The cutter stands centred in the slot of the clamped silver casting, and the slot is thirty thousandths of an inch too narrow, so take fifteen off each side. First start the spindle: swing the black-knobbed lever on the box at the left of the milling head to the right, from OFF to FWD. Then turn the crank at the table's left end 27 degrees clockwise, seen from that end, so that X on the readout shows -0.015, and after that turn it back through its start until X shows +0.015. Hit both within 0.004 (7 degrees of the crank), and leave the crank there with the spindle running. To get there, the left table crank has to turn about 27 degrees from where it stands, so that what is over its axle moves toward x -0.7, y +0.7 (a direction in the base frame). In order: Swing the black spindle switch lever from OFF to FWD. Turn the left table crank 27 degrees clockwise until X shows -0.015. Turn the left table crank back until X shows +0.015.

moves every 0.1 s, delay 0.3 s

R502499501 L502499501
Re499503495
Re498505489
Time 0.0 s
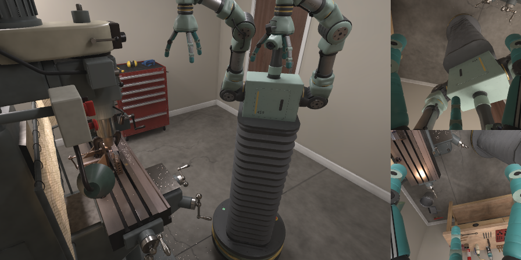C530 R490552492500600500597500478142t500418647i571541647m429541647e549527509 L574552472500600500403500523142t500582647i571459647m429459647e633526492

Re498508484
Re497509482
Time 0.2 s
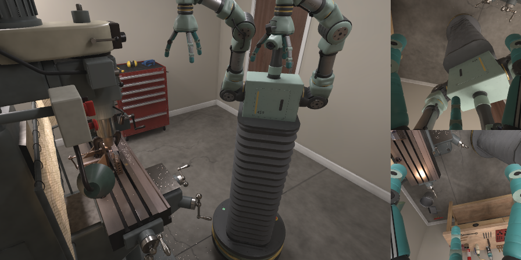C530 R490552492500600500597500478142t500418647i571541647m429541647e549527509 L574552472500600500403500523142t500582647i571459647m429459647e633526492

R498503499500501500500
R489512496500504500500
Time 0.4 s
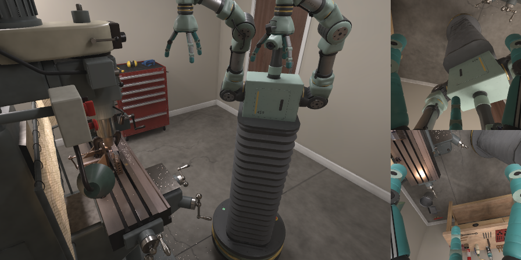C530 R490552492500600500597500477142t500418647i571541647m429541647e549528508 L574552472500600500403500523142t500582647i571459647m429459647e633526492

R478524492500508501500e484519468
R465536488501513503500e477531455
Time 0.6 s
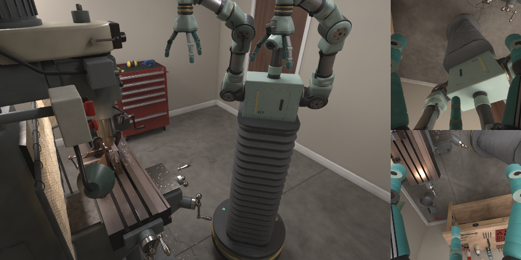C530 R490552492500600500597500478142t500418647i571541647m429541647e548529506 L574552472500600500403500523142t500582647i571459647m429459647e633526492

R456543486501515508500
R452544486502516514500
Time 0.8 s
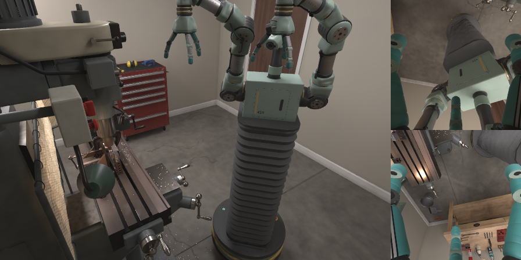C530 R488554491500600500597500476142t500418647i571541647m429541647e548530503 L575552472500600500403500523142t500582647i571459647m429459647e633526492

R453538487503514519500
R459529489505510523500e479566443
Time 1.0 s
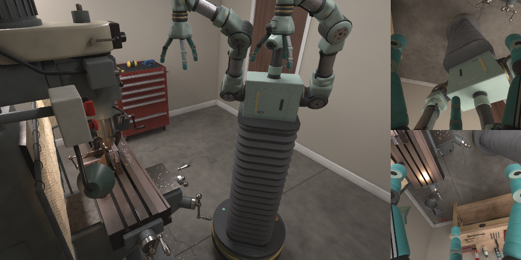C530 R483559489499600500595501469142t500418647i571541647m429541647e545534498 L575552472500600500403500523142t500582647i571459647m429459647e633526492

R465520490506506525500
R472513490507503525500
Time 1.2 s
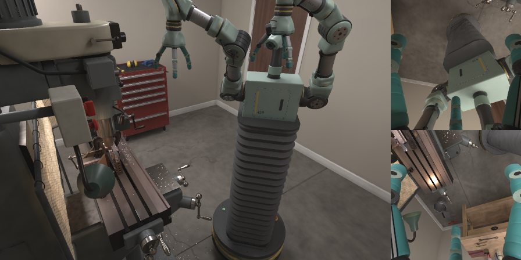C530 R474567487493600502592507461142t500418647i571541647m429541647e540541488 L574552472500600500403500523142t500582647i571459647m429459647e633526492

R477508489508501525500 L503499503
R481504486509498525500
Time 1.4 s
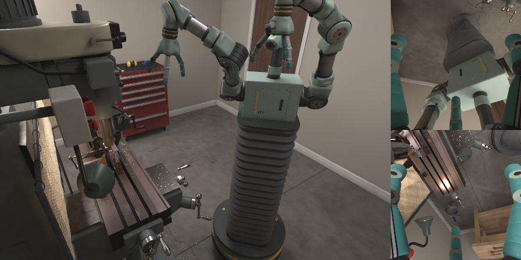C530 R467572485481598505588519457142t500418647i571541647m429541647e537550480 L574552472500600500403500523142t500582647i571459647m429459647e633526492

R485501484509496525500
R488499481510494524500
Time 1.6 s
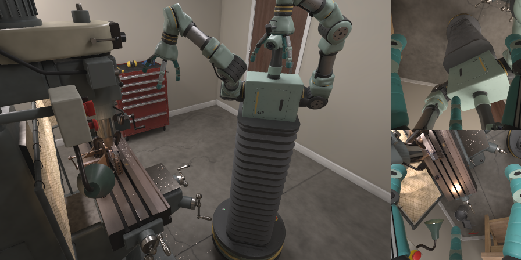C530 R462574483469595509584532456142t500418647i571541647m429541647e535560473 L574552472500600500403500523142t500582647i571459647m429459647e634526492

R493498478511493523500e497557480
R496497476511492522500
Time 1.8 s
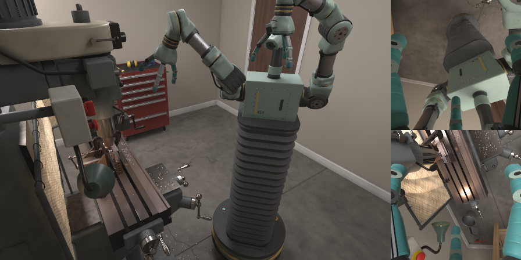C530 R459574481457589513579545459142t500418647i571541647m429541647e534568468 L575552472500600500403500523142t500582647i571459647m429459647e634526492

R500497474511491521500
R502498475511490519500
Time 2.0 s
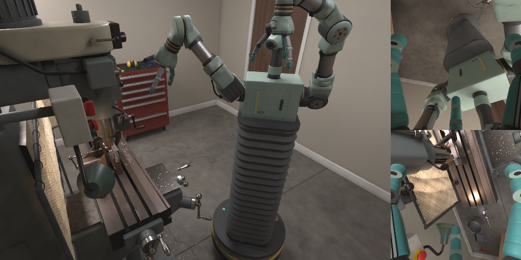C530 R456574479446582516574556464142t500418647i571541647m429541647e534576464 L574552472500600500403500523142t500582647i571459647m429459647e633526492

R504498476510491516500
R505499480508492513500
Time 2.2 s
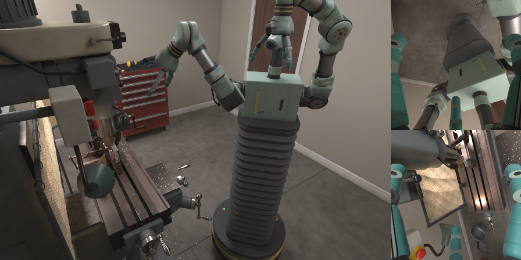C530 R455574475436574519568567470142t500418647i571541647m429541647e533585461 L574552472500600500403500523142t500582647i571459647m429459647e634526492

R504499485506494509500
hold
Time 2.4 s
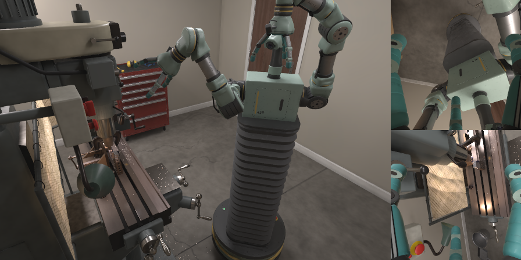C530 R455573471428566519563575478142t500418647i571541647m429541647e534592460 L574552472500600500403500523142t500582647i571459647m429459647e634526492

hold
hold
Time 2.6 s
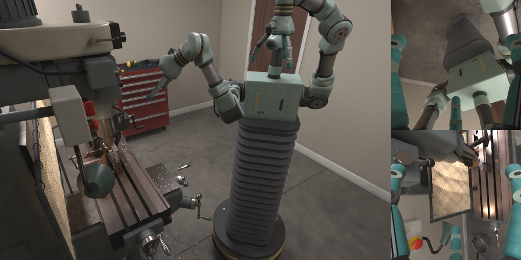C530 R455573467423560519558580484142t500418647i571541647m429541647e534597459 L574552472500600500403500523142t500582647i571459647m429459647e634526492

R502498501500500501500
hold
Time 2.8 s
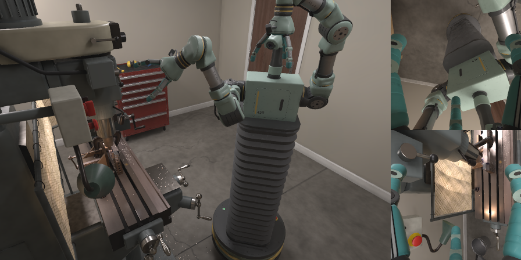C530 R455573466421558519556581487142t500418647i571541647m429541647e535600458 L574552472500600500403500523142t500582647i571459647m429459647e634526492

hold
hold
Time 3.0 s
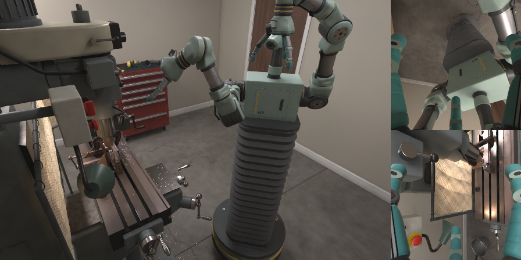C530 R455573466420558519556582487142t500418647i571541647m429541647e535601458 L574552472500600500403500523142t500582647i571459647m429459647e634526492

hold
hold
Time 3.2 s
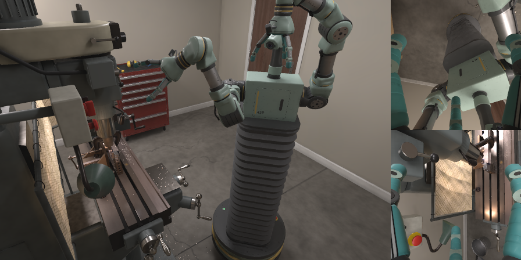C530 R456573466420557519556582487142t500418647i571541647m429541647e535601458 L574552472500600500403500523142t500582647i571459647m429459647e634526492

R502497503
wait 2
R502497503
hold
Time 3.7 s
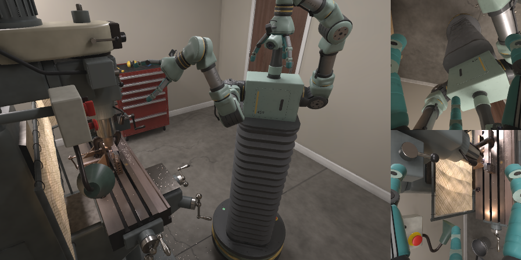C530 R456573466420557519556582487142t500418647i571541647m429541647e535601458 L574552472500600500403500523142t500582647i571459647m429459647e634526492

R502498502
hold
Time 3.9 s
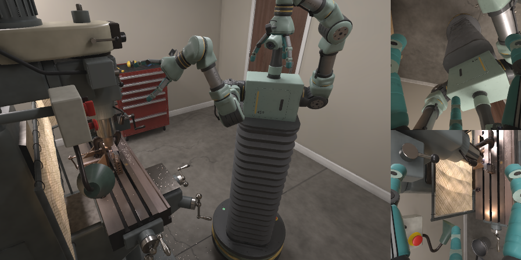C530 R456573466420557519556582487142t500418647i571541647m429541647e535601458 L574552472500600500403500523142t500582647i571459647m429459647e634526492

hold
R495508499
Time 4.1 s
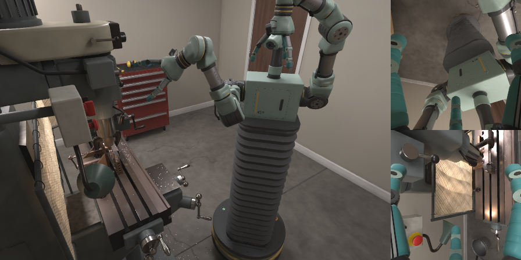C530 R456573466420557519556582487142t500418647i571541647m429541647e535600458 L574552472500600500403500523142t500582647i571459647m429459647e634526492

R489517497
R480529495
R474535494
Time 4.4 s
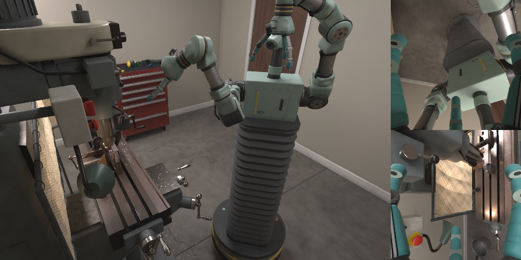C530 R456573466420557519556582487142t500418647i571541647m429541647e535600458 L574552472500600500403500523142t500582647i571459647m429459647e634526492

R469539495
R467539498
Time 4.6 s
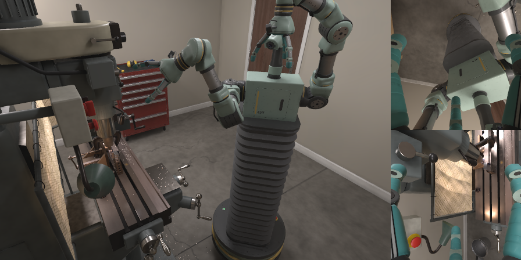C530 R454576465420557519556582487142t500418647i571541647m429541647e534602458 L575552472500600500403500523142t500582647i571459647m429459647e634526492

R470533504
R474525510
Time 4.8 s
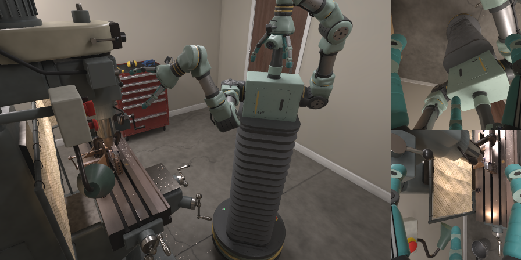C530 R450581464420557519556582487142t500418647i571541647m429541647e531607458 L575552472500600500403500523142t500582647i571459647m429459647e634526492

R480515515
R484508518
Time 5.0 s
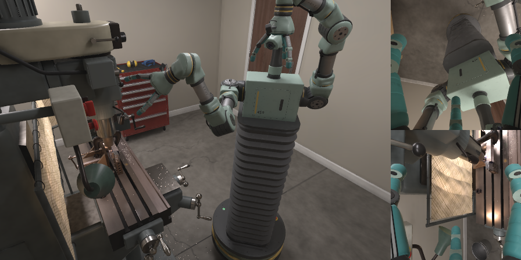C530 R444588464420557519556582487142t500418647i571541647m429541647e527612459 L574552472500600500403500523142t500582647i571459647m429459647e634526492

R488503519
R489501520
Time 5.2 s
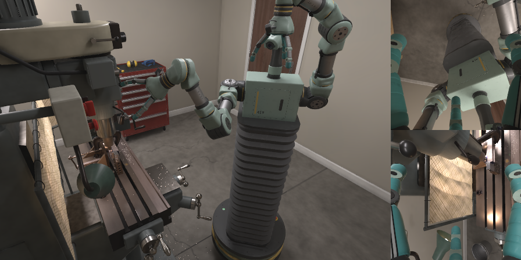C530 R440592465420557519556582487142t500418647i571541647m429541647e524617460 L574552472500600500403500523142t500582647i571459647m429459647e634526492

R489499522
R489497522
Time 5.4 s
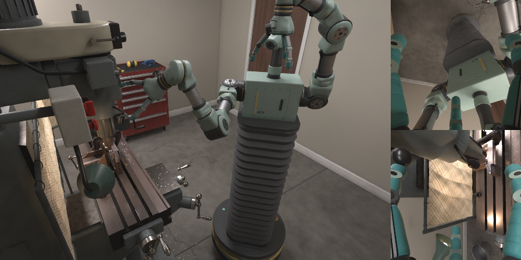C530 R437593467420557519556582487142t500418647i571541647m429541647e521618461 L574552472500600500403500523142t500582647i571459647m429459647e634526492

R490496519
R493495515
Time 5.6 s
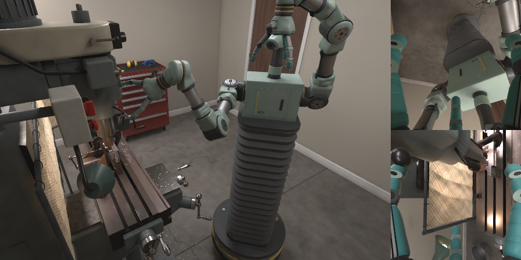C530 R436593469420557518555582488142t500418647i571541647m429541647e520619461 L575552472500600500403500522142t500582647i571459647m429459647e634526492

R497495510
hold
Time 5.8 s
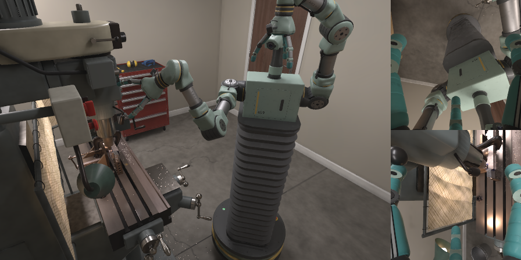C530 R434593472420557519556582488142t500418647i571541647m429541647e518619462 L575552472500600500403500523142t500582647i571459647m429459647e634526492

hold
hold
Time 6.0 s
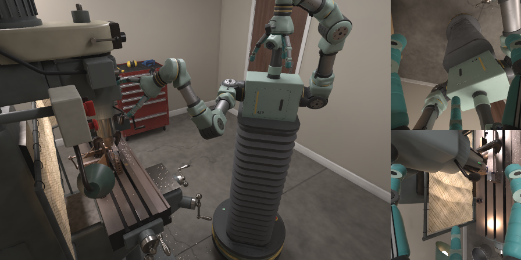C530 R432593475420557519556582487142t500418647i571541647m429541647e517618462 L574552473500600500403500523142t500582647i571459647m429459647e634526492

R502498501
hold
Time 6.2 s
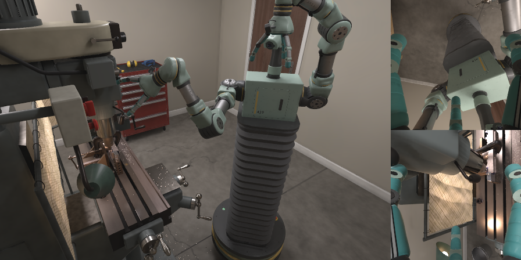C530 R432593475420557519556582487142t500419647i571541647m429541647e516618462 L574552473500600500403500523142t500582647i571459647m429459647e634526492

hold
hold
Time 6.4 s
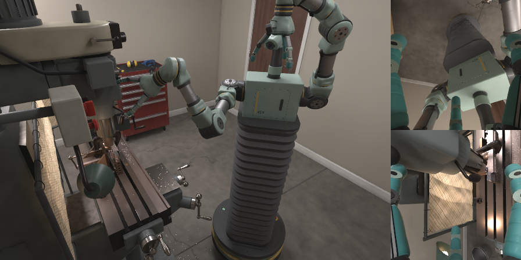C530 R433592475420557519556582487142t500418647i571541647m429541647e516618462 L575552472500600500403500523142t500582647i571459647m429459647e634526492

R502499501
hold
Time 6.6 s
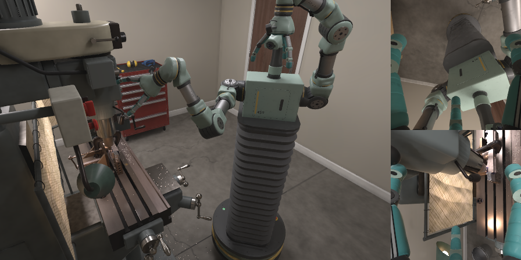C530 R433592475420557519556582487142t500418647i571541647m429541647e516618462 L575552472500600500403500523142t500582647i571459647m429459647e634526492

hold
R502498501
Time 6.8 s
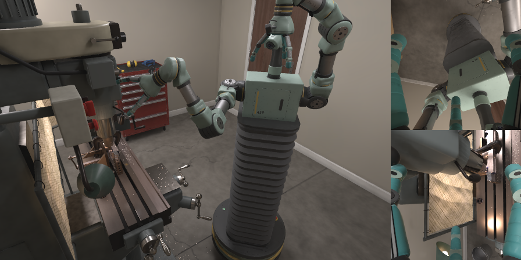C530 R432593475420557519556582487142t500418647i571541647m429541647e516618462 L574552472500600500403500523142t500582647i571459647m429459647e634526492

hold
hold
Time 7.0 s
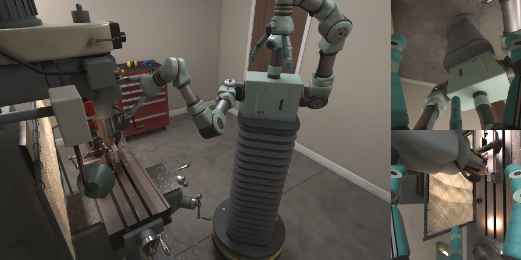C530 R432593475420557519556582487142t500418647i571541647m429541647e516618462 L574552472500600500403500523142t500582647i571459647m429459647e634526492

hold
hold
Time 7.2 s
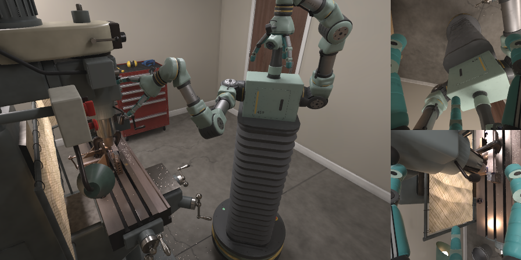C530 R433593475420557519556582487142t500418647i571541647m429541647e516618462 L574552472500600500403500523142t500582647i571459647m429459647e634526492

hold
hold
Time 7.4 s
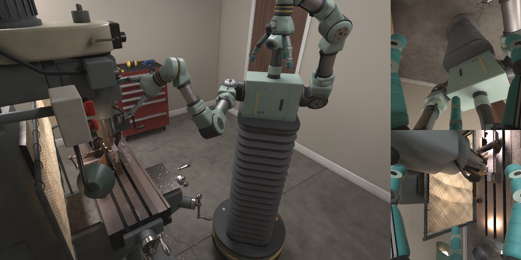C530 R433593475420557519556582487142t500418647i571541647m429541647e516618462 L574552472500600500403500523142t500582647i571459647m429459647e634526492

hold
hold
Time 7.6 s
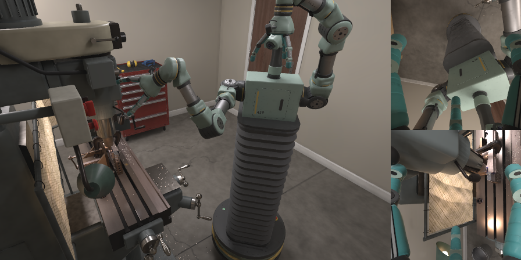C530 R432593475420557519556582487142t500418647i571541647m429541647e516618462 L574552472500600500403500523142t500582647i571459647m429459647e634526492

hold
hold
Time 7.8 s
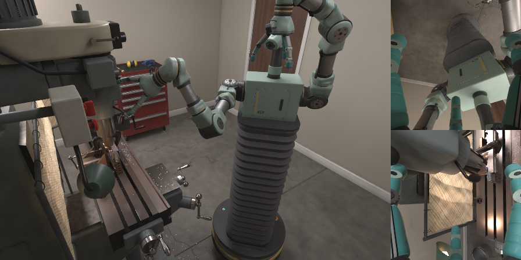C530 R432593475420557519556582487142t500418647i571541647m429541647e516618462 L574552472500600500403500523142t500582647i571459647m429459647e634526492

hold
hold
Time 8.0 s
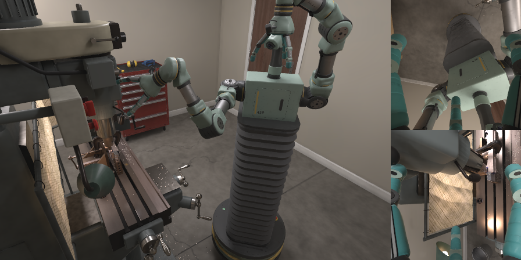C530 R432593475420557519556582487142t500418647i571541647m429541647e516618462 L574552472500600500403500523142t500582647i571459647m429459647e634526492

hold
hold
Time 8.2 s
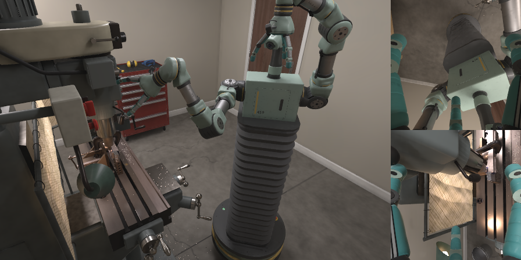C530 R432593475420557519556582487142t500418647i571541647m429541647e516618462 L574552472500600500403500523142t500582647i571459647m429459647e634526492

hold
hold
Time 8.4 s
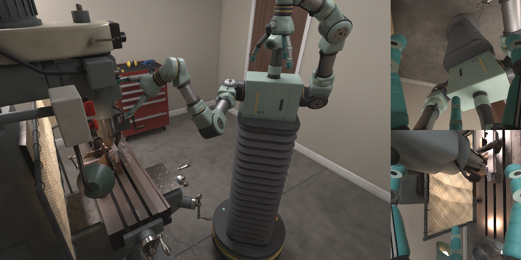C530 R432593475420557519556582487142t500418647i571541647m429541647e516618462 L574552472500600500403500523142t500582647i571459647m429459647e634526492

hold
hold
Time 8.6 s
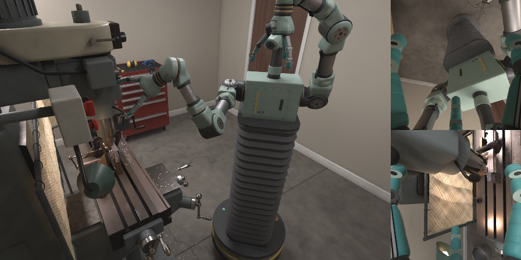C530 R432593475420557519556582487142t500418647i571541647m429541647e516618462 L574552472500600500403500523142t500582647i571459647m429459647e634526492

hold
hold
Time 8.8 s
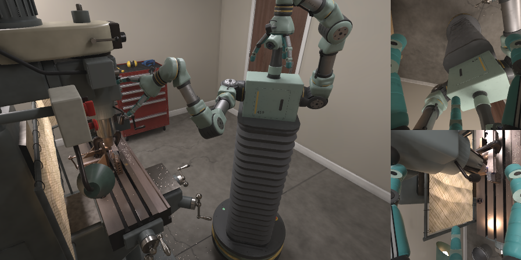C530 R432593475420557519556582487142t500418647i571541647m429541647e516618462 L574552472500600500403500523142t500582647i571459647m429459647e634526492

hold
hold
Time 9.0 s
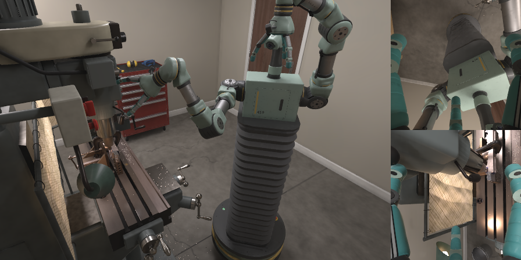C530 R432593475420557519556582487142t500418647i571541647m429541647e516618462 L574552472500600500403500523142t500582647i571459647m429459647e634526492

hold
hold
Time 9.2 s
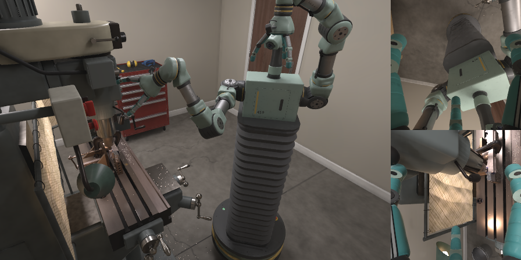C530 R432593475420557519556582487142t500418647i571541647m429541647e516618462 L574552472500600500403500523142t500582647i571459647m429459647e634526492

hold
hold
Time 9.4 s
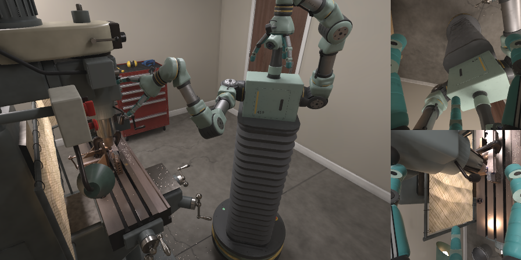C530 R432593475420557519556582487142t500418647i571541647m429541647e516618462 L574552472500600500403500523142t500582647i571459647m429459647e634526492

hold
hold
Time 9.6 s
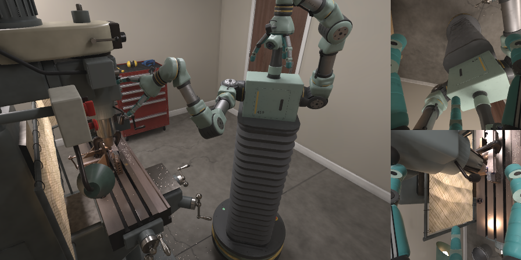C530 R432593475420557519556582487142t500418647i571541647m429541647e516618462 L574552472500600500403500523142t500582647i571459647m429459647e634526492

hold
hold
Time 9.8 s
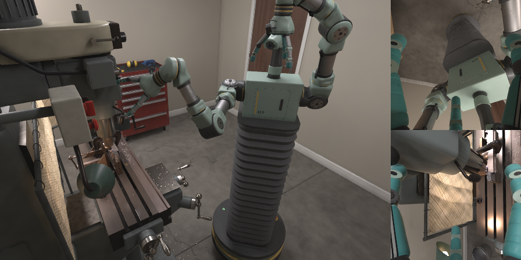C530 R432593475420557519556582487142t500418647i571541647m429541647e516618462 L574552472500600500403500523142t500582647i571459647m429459647e634526492

hold
hold
